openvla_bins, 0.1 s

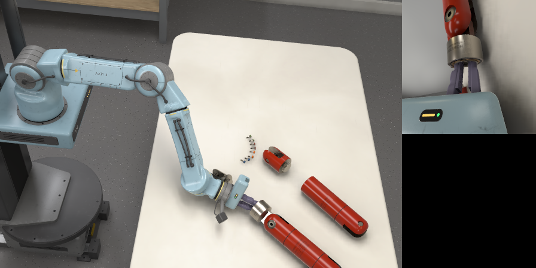R 162 223 1556, 90 44 1, -38 78 50, 11. Base. Camera 1317, 6 -67 -74

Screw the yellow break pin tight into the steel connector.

127 127 128 129 126 128 27 128 128 128
